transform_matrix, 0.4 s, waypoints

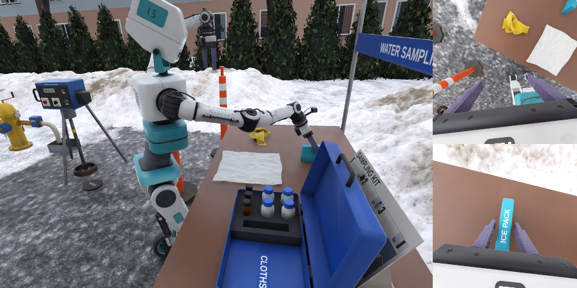R 748 -315 71, 46 -25 -85, -48 -88 0, 52. L 386 213 465, 0 0 -100, 0 -100 0, 128. Base. Camera -165 -1213 667, 34 85 -42, 92 -39 -5
right matrix: 0.743 -0.484 0.463 0.748 -0.412 -0.875 -0.254 -0.315 0.528 -0.002 -0.849 0.071; gripper: 0.052
left matrix: 1.000 0.001 0.000 0.386 0.001 -1.000 -0.001 0.213 0.000 0.001 -1.000 0.465; gripper: 0.128
base: 0.000 0.000 0.000

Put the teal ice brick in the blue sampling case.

right matrix: 0.742 -0.484 0.464 0.748 -0.412 -0.875 -0.254 -0.315 0.529 -0.002 -0.848 0.069; gripper: 0.045
